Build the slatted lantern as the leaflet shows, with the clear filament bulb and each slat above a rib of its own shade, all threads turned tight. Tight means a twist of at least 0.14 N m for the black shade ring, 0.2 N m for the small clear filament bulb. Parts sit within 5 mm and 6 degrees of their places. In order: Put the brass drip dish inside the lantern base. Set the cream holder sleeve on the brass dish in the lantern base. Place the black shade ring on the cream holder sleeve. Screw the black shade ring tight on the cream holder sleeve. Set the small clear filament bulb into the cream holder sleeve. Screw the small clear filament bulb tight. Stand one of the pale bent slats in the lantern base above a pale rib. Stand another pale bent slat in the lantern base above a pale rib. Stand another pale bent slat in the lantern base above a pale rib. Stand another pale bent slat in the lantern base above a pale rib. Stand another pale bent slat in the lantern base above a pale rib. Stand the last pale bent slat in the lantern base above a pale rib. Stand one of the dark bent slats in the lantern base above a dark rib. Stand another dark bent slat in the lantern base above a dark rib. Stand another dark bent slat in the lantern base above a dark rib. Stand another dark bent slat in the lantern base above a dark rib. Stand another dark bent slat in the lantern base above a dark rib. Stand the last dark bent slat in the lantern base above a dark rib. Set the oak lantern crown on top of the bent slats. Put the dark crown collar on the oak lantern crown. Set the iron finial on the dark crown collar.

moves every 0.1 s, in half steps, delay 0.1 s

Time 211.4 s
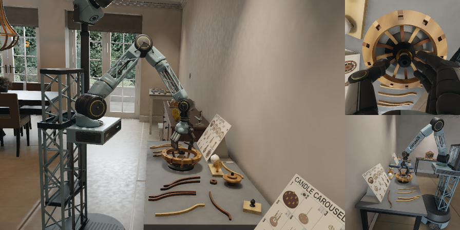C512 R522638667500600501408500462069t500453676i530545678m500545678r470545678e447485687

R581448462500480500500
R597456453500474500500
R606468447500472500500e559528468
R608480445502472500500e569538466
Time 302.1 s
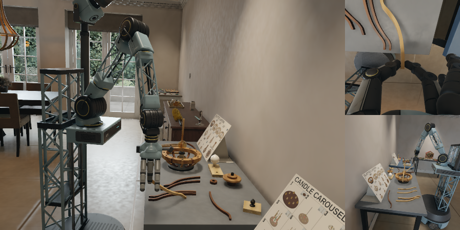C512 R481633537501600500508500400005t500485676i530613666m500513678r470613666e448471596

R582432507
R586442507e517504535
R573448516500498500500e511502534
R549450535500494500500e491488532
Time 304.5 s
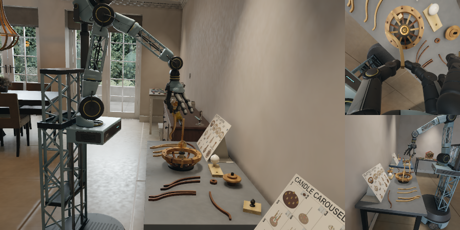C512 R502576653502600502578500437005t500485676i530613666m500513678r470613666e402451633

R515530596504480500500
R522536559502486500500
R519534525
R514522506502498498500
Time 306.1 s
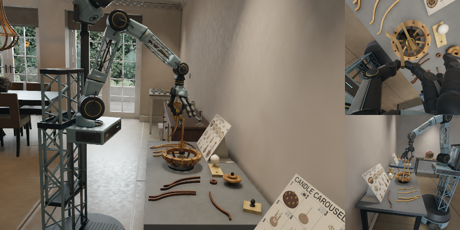C512 R508585674496600493587500451003t500486676i530606670m500512678r470607670e418455644

R510502498470498515500i500492504r500494503e546526551
R510504500474498513500
R506504500478500511500
R508510496486500506500i500498501r500497501
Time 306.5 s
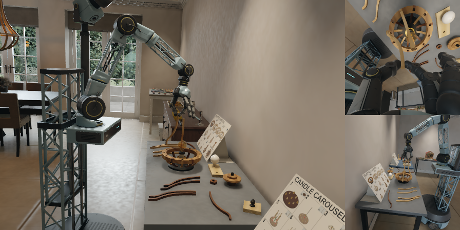C512 R510585673487596476587499451003t500486676i530598675m500512678r470599675e427460653

R510518494
R506518494498500500500i500498501r500496501
R504514496498500500500
R502508498
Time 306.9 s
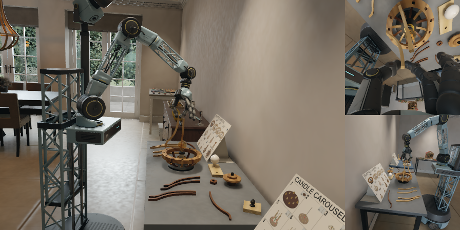C512 R511588672484593468587499451003t500486676i530595676m500512678r470596676e432462657

R502504500
hold
hold
hold
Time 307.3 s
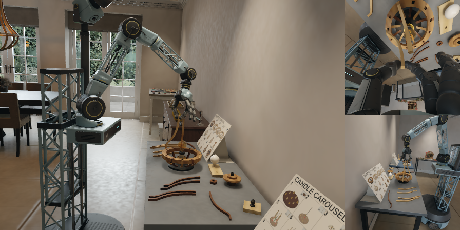C512 R512589672484593468587499452003t500486676i530595676m500512678r470594676e432463657

R500500498502500498500
hold
R498500498502498498500
R498500500502498498500
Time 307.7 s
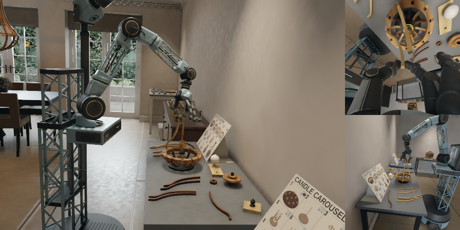C512 R512589672485594469588498452003t500486676i530595676m500512678r470594676e432463657

hold
hold
hold
hold
hold
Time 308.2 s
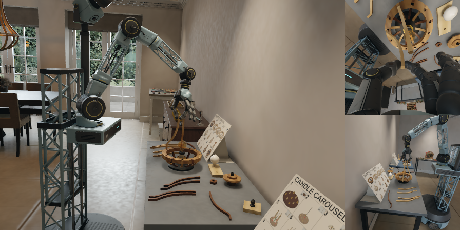C512 R512589672486594469588498452003t500486676i530595676m500512678r470594676e431462656

R500502500
R500506500
R500508500
R500508498
R500508498
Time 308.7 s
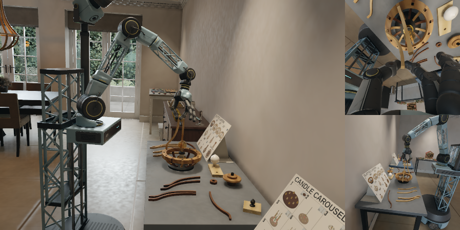C512 R512590672486594469588498452003t500486676i530595676m500512678r470594676e432462657

R500508500
R500506500
hold
hold
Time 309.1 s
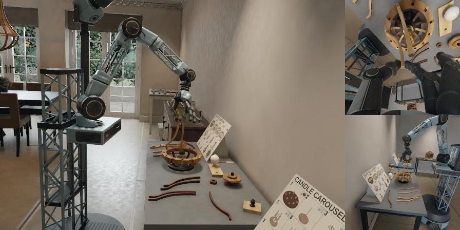C512 R512592672486594469588498452003t500486676i530595676m500512678r470594676e432463657

hold
R500506500
R500512500
R500516500
R500514500
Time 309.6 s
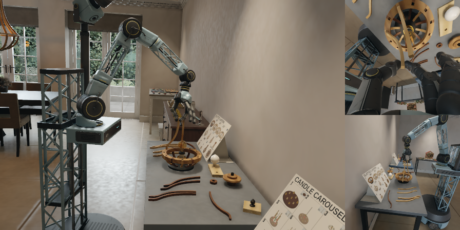C512 R512593672486594469588498452003t500486676i530595676m500512678r470594676e433463657

R500510500
hold
hold
hold
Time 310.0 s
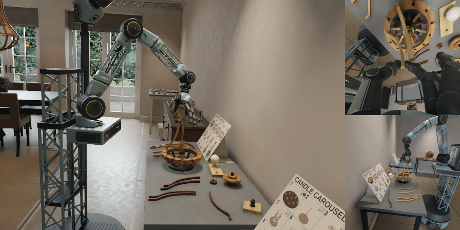C512 R512595672486594469588498452003t500486676i530595676m500512678r470594676e434464658

Rt500506498m500490496
Rt500501500m500499500
R498502500t500499500m500501500
hold
Rt500499499m500500499
Rt500498500i500502499m500501500r500502499
Rt500494500i500505497m500505500r500506498
R500498498t500497500i500513493m500502500r500513494
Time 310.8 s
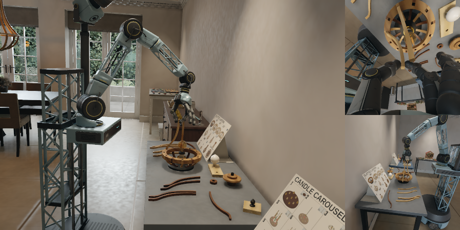C512 R512595672486594469588498452008t500484676i530595676m500515678r470594676e434464658

R500488498t500497500i500515492m500502500r500516491
R500476500t500499500i500519488r500516490
R500466502i500515490r500515490
R500462506500496498500i500512491r500512492
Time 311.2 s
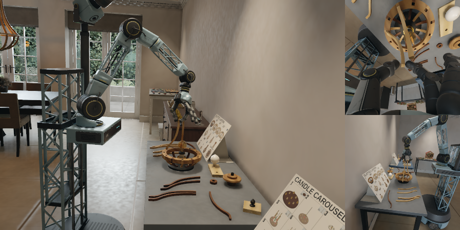C512 R512593672486594469588498452014t500480676i530611668m500518678r470610668e433463657

R494464516502480498500i500507494r500508493
R489474532504464498500i500504496r500504496
R484490551508448500500r500504496
R480506563508436500500r500503497
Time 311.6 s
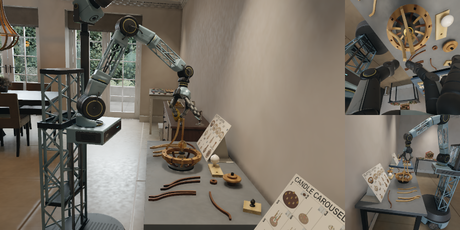C512 R511586675491595469593497465015t500480676i530623659m500518678r470620661e428460655

R478522565510428500500i500501499r500503497
R478536565510428500500r500503497
R480548559510428502500r500503497
R482556555510428504500r500503497
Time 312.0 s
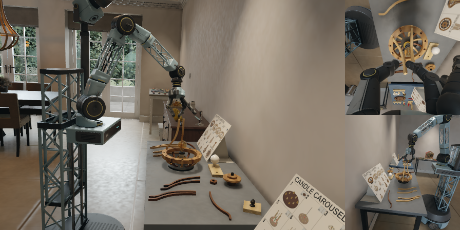C512 R507590689505596474599498513015t500480676i530624657m500518678r470618663e423459654

R484562551510428506500r500503497
R485568546510428506500r500504497
R485572544508428508500
R485574542508428508500
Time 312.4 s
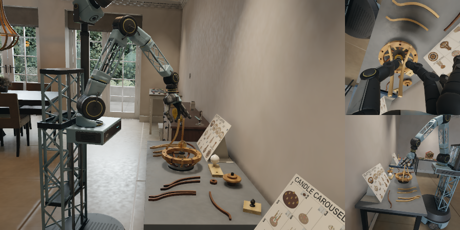C512 R504603700513598485579499562015t500480676i530624657m500518678r470616664e426460656

R489578540506428508500r500505496
R489582536506428510500r500505496
R489588536504428510500r500504496
R491590536504428510500
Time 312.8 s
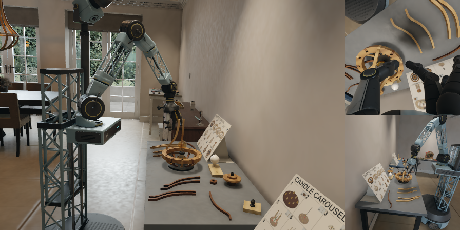C512 R501619709511599495536500593015t500480676i530624657m500518678r470622659e437465658

R491594536502430510500r500503497
R491598534500432510500
R491596530498438508500
R495588524498448506500
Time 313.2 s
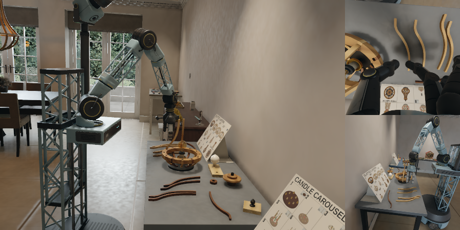C512 R499639717505600500485501599015t500480676i530624657m500518678r470622660e455477661

R495570518500462504500
R496550510500476502500
R496530504500486500500
R498516502
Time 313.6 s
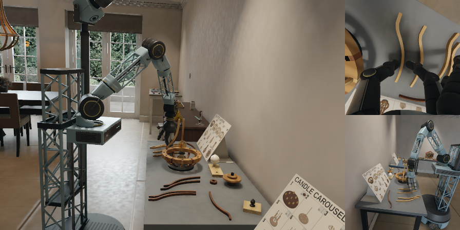C512 R498654721501600499456501590015t500480676i530624657m500518678r470622659e467489666

R500508500
R502504500
hold
R500500498
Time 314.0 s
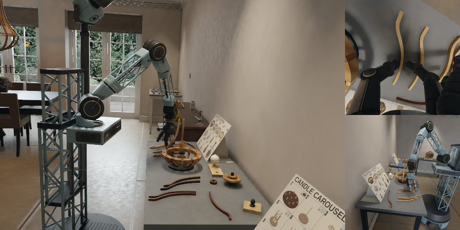C512 R498657721501600499454501589015t500480676i530624657m500518678r470622659e468490667

hold
hold
R500510500
R500522500
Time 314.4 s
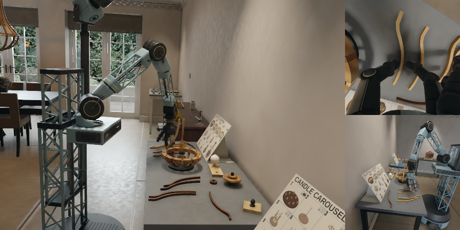C512 R498657721501600499454501589015t500480676i530624657m500518678r470622659e468490667

R500534500
R500536500
R500530500
R500520500
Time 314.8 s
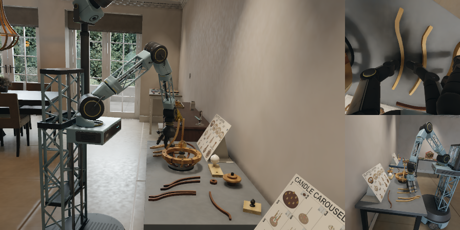C512 R498663721501600499454501589015t500480676i530624657m500518678r470622659e470494670

R500510498
R500504500
hold
hold
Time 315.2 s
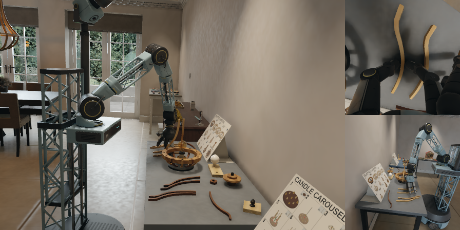C512 R498666721501600499454501589015t500480676i530624657m500518678r470622659e471496671

R500500500t500502500m500498500r500502498
R500502500t500505500m500494500
hold
R500504500t500505500m500494500
Rt500501500m500499500
Rt500504498i500498502m500493497r500502498
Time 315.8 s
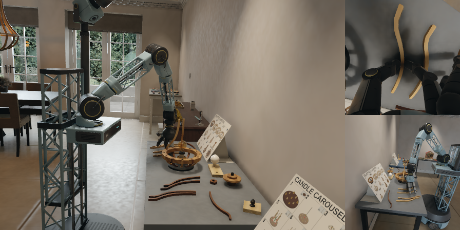C512 R498666721501600499454501589007t500483676i530624657m500513679r470621660e471496672

Rt500507497i500495505m500488495r500499501
Rt500509496i500493506m500485493r500494505
R500502500i500492506r500492506
R500492500t500509497i500492506r500491506
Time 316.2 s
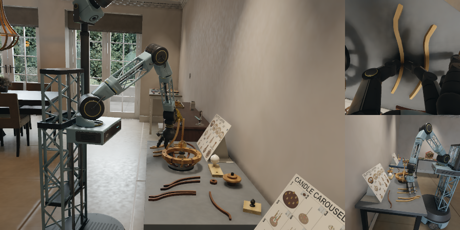C512 R498666721501600499454502589004t500484675i530619662m500512678r470618663e471496672

R498482500502500502500i500492506r500493505
R498470504502506502500i500492505r500492505
R496468508500518500500t500509496i500492505r500492505
R493468522500536500500i500492505
